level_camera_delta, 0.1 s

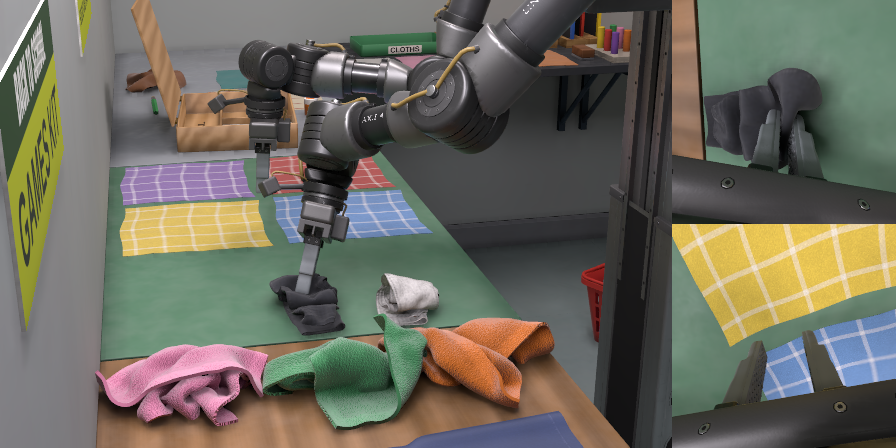R -136 549 1725, -7 100 0, -3 0 100, 36. L -56 611 1410, -23 88 -41, 3 43 90, 9. Base. Camera 1437, 0 34 94, 100 1 0

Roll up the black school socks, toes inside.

R500500500 L496497516507498502495 B500500500
